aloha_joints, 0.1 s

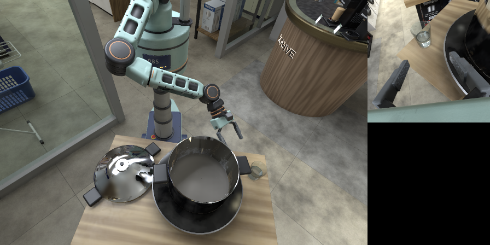R joints 21 104 67 104 10 -49 84, 601 358 118, 66 50 -56, 61 -79 1, 80. Torso joints 477. Camera 1029 104 815, -60 5 -80, 1 100 5
[0.373, 1.821, 1.165, 1.818, 0.169, -0.853, 1.460, 1.00, 0.477]

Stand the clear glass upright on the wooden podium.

[0.236, 1.830, 1.195, 1.610, 0.227, -0.771, 1.444, 1.00, 0.477]
